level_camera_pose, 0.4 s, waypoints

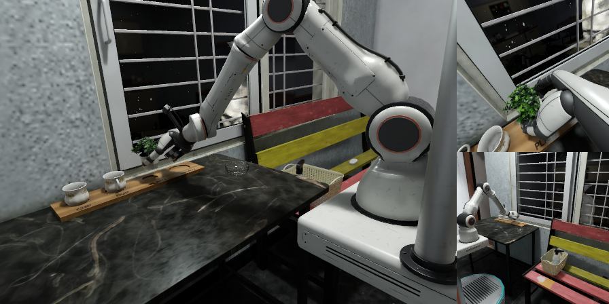R -312 319 1018, -80 60 -1, -2 0 100, 57, tips 21 25 176, 34 104 178, 9 103 178, -15 61 79, -31 60 72. Base. Camera 716, -2 29 96, 100 6 0
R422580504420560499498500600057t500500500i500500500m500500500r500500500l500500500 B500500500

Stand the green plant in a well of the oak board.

R420586505420560502503500600043t501509499i500495500m500495499r500501500l501500500
